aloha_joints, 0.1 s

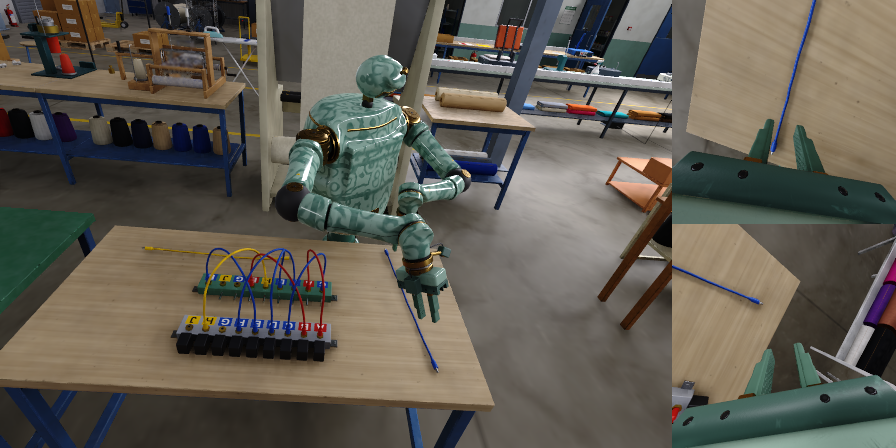R joints 90 54 -88 89 93 -79 -30, 601 -340 231, 46 -1 -89, 89 1 46, 28. L joints 68 5 -87 106 106 -122 107, 317 -44 119, 2 2 -100, -55 -83 -3, 28. Torso joints 407. Base. Camera 826 -949 870, -56 61 -56, 69 71 9
[1.191, 0.092, -1.516, 1.855, 1.854, -2.132, 1.866, 0.26, 1.578, 0.945, -1.542, 1.552, 1.624, -1.378, -0.517, 0.26, 0.407, 0.000, 0.000, 0.000]

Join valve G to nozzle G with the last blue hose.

[1.217, 0.081, -1.567, 1.797, 2.039, -2.147, 1.864, 0.26, 1.579, 0.860, -1.569, 1.506, 1.553, -1.425, -0.613, 0.26, 0.407, 0.000, 0.000, 0.000]
